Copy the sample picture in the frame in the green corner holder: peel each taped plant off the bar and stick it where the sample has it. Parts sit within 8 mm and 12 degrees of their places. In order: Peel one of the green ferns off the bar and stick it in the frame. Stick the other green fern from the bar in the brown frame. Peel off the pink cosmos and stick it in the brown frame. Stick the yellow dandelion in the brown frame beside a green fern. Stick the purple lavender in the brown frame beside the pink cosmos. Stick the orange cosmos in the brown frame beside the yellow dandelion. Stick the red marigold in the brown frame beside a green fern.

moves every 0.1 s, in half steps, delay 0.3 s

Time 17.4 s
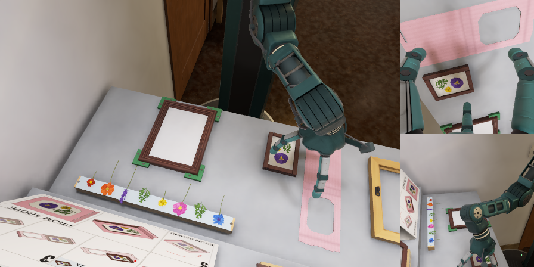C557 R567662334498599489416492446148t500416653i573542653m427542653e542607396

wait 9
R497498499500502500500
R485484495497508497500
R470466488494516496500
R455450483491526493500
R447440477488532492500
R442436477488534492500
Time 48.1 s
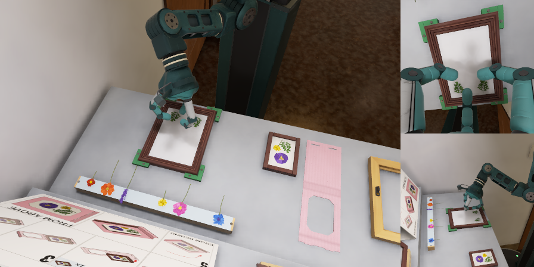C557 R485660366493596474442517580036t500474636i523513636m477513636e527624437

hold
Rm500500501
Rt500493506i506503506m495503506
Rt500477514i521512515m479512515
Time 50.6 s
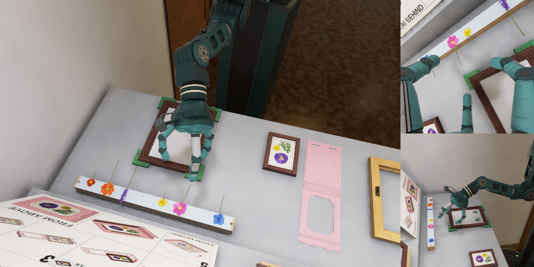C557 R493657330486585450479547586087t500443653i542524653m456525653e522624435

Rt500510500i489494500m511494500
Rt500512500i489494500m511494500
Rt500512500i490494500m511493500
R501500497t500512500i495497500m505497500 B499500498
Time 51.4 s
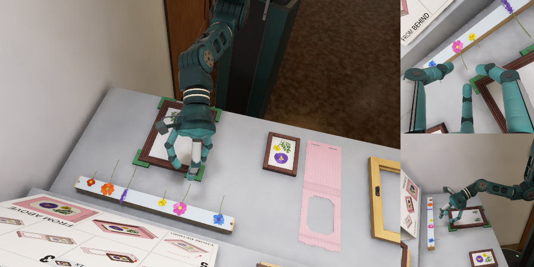C557 R492657330486585449480548585038t500470653i522513653m477513653e522624435

R502500483500498500500t500503499i497498498m503498499 B492500490
R502500480500496500500t500511497i489494495m510494495 B490500488
R503500477500496500500t500502501i503502501m497502501 B489500486
R506498475500496500500t500498502 B488500485
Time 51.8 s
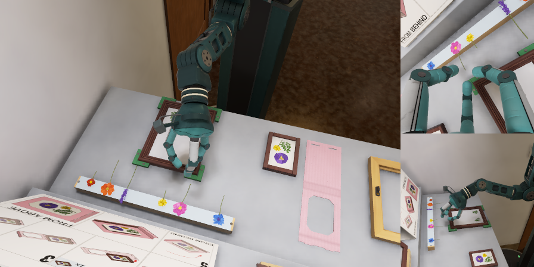C557 R491657330485585449481548586027t500475651i517510651m483510651e522624435

R506498472500494500500 B487500484
R508500471500494500500 B486500483
R508500468500494500500 B485500482
R509500467500494500500 B485500481
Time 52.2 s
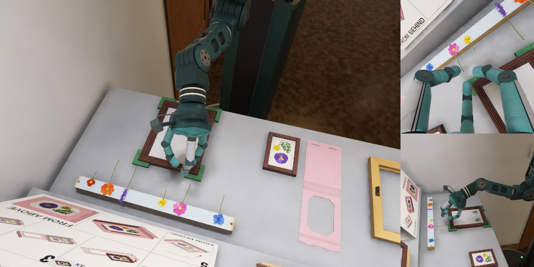C557 R490657331485585449482548586031t500476653i520512652m480512652e523624435

R510498466500492500500 B485500480
R511500465500492500500 B484500479
R511500464500492500500 B483500479
R512498463500492500500 B483500479
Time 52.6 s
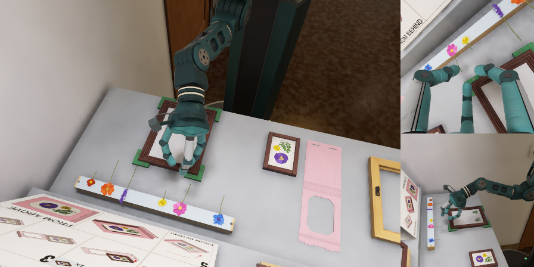C557 R489657331484585449482548586032t500476653i521512652m479512652e523624435

R514498463500492500500 B483500479
R515500462500492500500 B484500479
R514500461499492498500 B484500479
R514500464499492499500 B484500480
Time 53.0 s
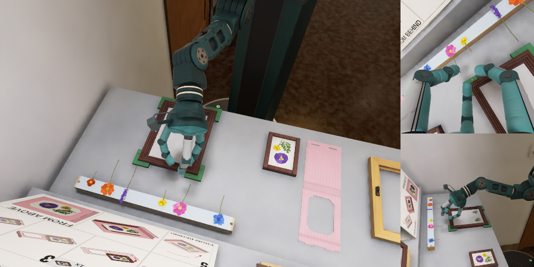C557 R488657332484585450482548586032t500476653i521512652m479512652e524622435

R514500465500492500500 B484500481
R517498465499492501500 B485500482
R516500468500492500500 B486500482
R514500469500492500500 B487500483
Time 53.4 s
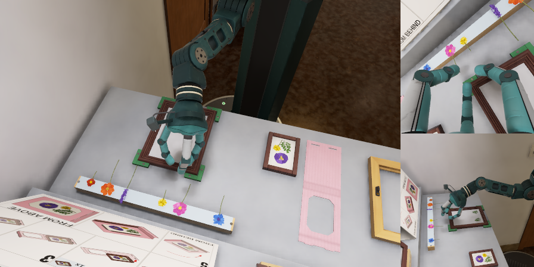C557 R489657332484585450482548586032t500476653i521512652m479512652e525621434

R512500470500494500500 B488500485
R514500471500494500500 B489500487
R515500475500494500500 B491500488
R515500478500494500500 B492500489
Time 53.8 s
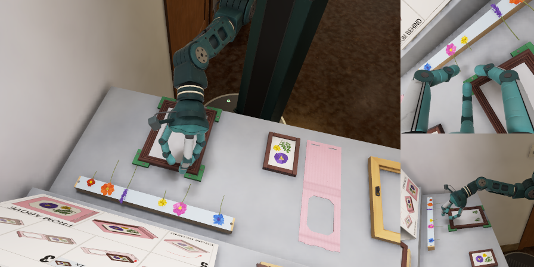C557 R489657332484585450482548586032t500476653i521512652m479512652e526619434

R512500481499494499500 B493500491
R512500484 B494500494
R512500486500496500500 B495500495
R512500489 B497500497
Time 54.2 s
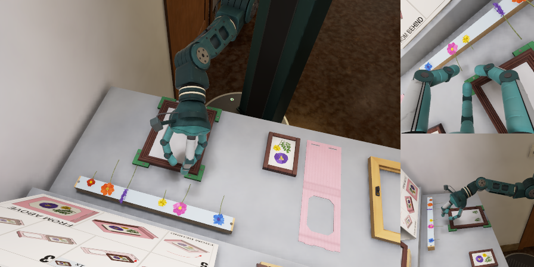C557 R490657331485585449481548586032t500476653i521512652m479512652e527617434

R509500492500498500500
R507500495
R505500497
R504500498500498500500
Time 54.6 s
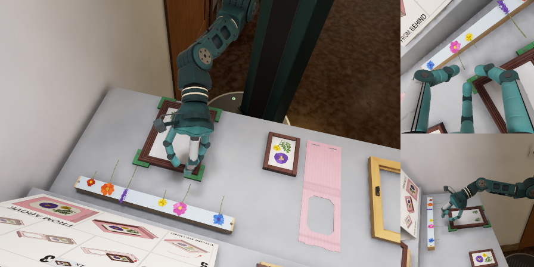C557 R492657331485585449480548585032t500476653i521512652m479512652e528617433

hold
hold
hold
hold
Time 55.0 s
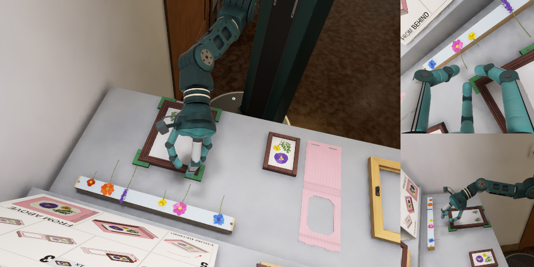C557 R493657330486585449479548585032t500476653i521512652m479512652e528617433

hold
R500498500e500508500
Re500516500
Re500524500
Re498528499
Re498532496
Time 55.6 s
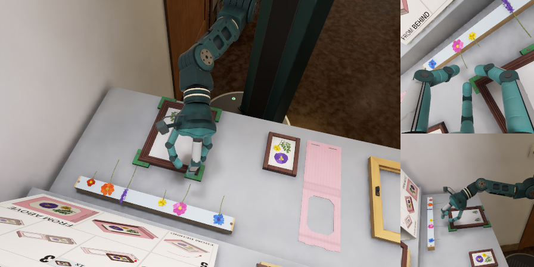C557 R493657330486585449479548585032t500476653i521512652m479512652e528618433

Re498536496
Re497538495
Re497538495
Re497536492
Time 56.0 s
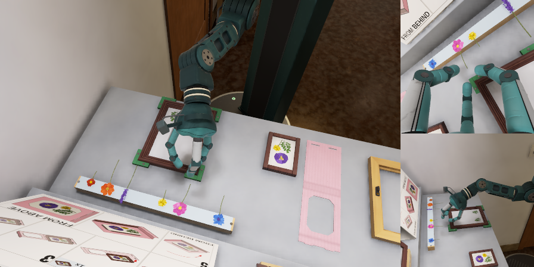C557 R493657330486585449479548585032t500476653i521512652m479512652e528625433

Re497534492
R500500500e497532492
Re497528492
Re495522493
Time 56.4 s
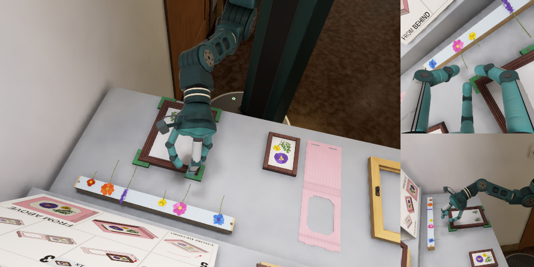C557 R493657330486585449479548585032t500476653i521512652m479512652e527633431

R500500500e497516495
R500502500e498510496
hold
hold
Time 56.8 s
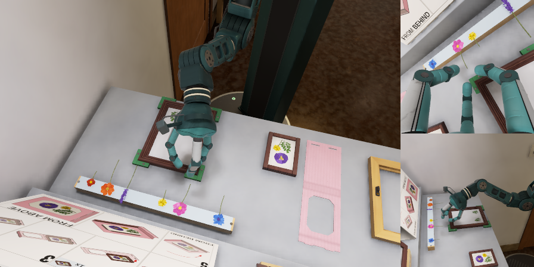C557 R493657330486585449479548585032t500476653i521512652m479512652e526638430

hold
R500506494497506497500
R499510486495512493500
R497514479493518489500
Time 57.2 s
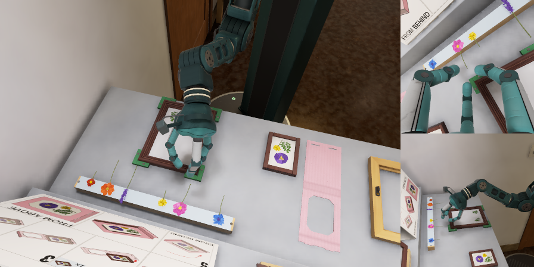C557 R493657330486585449480548585032t500476653i521512652m479512652e526639430

R498516475490522487500
R498518475488522487500
R497518473488522487500
R497518473489524488500
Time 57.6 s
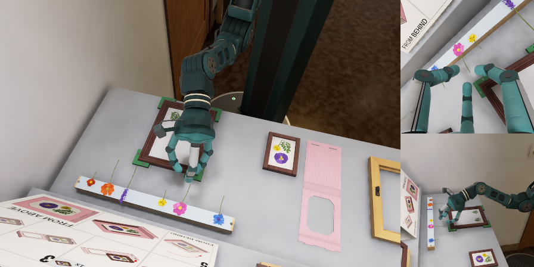C557 R493660325486583446496554584032t500476653i521512652m479512652e527639429

R497516476489524488500
R497514479491520489500
R499512483494514492500
R498506490495508496500
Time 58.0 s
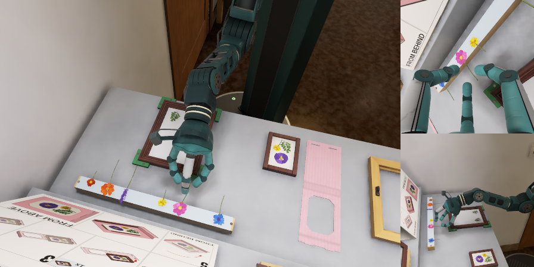C557 R492663320484580442514560579032t500476653i521512652m479512652e529638427

hold
R500500500500500500500
hold
R500502500t500503500i498499500m502499500
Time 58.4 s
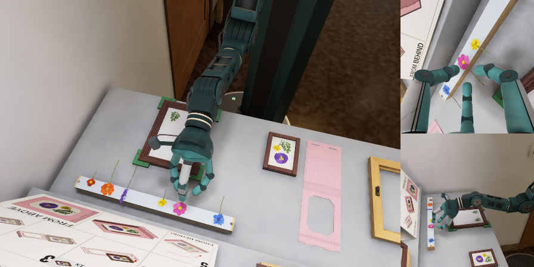C557 R492665317483579441521562576032t500476653i521512652m479512652e529638426

R498508499t500506500i496498500m504498500
R498514496
R497518495t500506500i496498500m504498500
R498518493i496498500m504498500
R498518493t500501500i499500500m501499500
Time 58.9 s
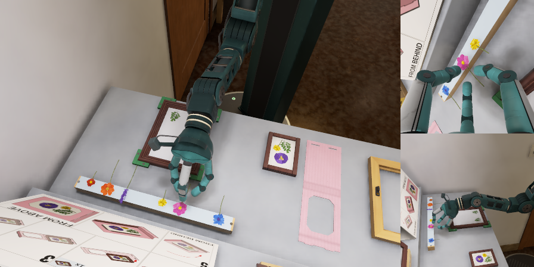C557 R491666317483579441521562576024t500481653i518510652m482510652e529637426

R498514493t500504498i495497498m505497498
R498508496t500501500i498499500m502499500
Rt500503499i497498499m503498499
Rt500504498i495497497m505497497
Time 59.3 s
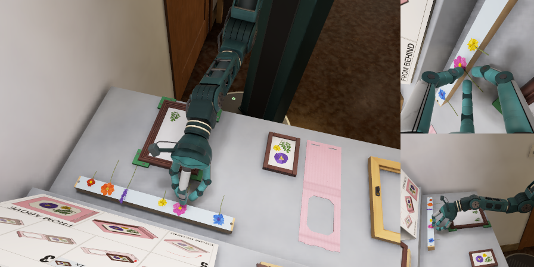C557 R491670316483579441521562576017t500484652i515509652m485509652e528637425

Rt500499501i500500501m500500501
Rt500502500i498499500m502499500
Rt500501501i498499500m502499500
Rt500501500i498499500m502499500
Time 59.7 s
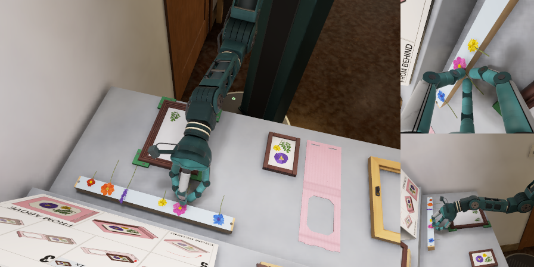C557 R491671315483579441521562576010t500487652i512507652m488507652e528637424

Rt500500501i498499500m502499500
Ri498499500m502499500
Ri498499500
Ri498499500m502499500
Rm502499500
Ri498499500
Ri497498499m503498499
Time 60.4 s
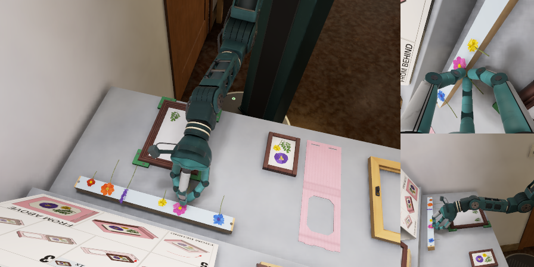C557 R491670315483579441521562576004t500488652i508505652m492504652e528637424

Rm504498498
Rt500500499i496498498
Rm504498498
hold
R498492499
R498482499t500501501
R498476499m504498498
R498478499i496498498
R500478497
